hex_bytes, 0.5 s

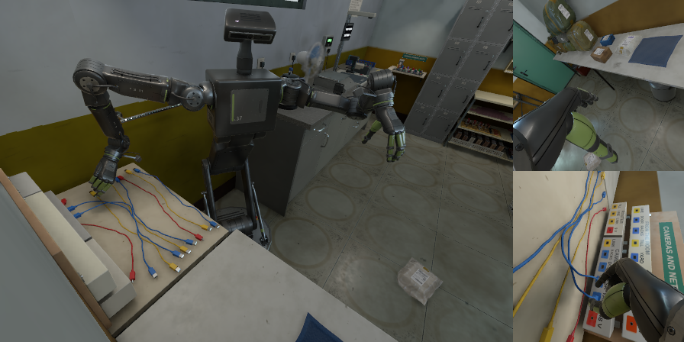R -591 682 707, -60 71 -37, 51 -1 -86, 12, tips 15 27 124, 16 66 125, 6 43 70, -10 41 64, -22 40 57. L 446 372 678, 0 100 0, -39 0 92, 96, tips 15 12 123, 21 -106 124, 4 -106 125, -13 -107 122, -28 -104 102. Base. Camera 763, 5 59 80, 100 -9 0

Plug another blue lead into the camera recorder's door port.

8CB5A672DB05812B2DE078008008008008008008017FB81C8017F380F8077FB8137FC7FF801800800800000800800800800800800800800800800800800800800800800800800
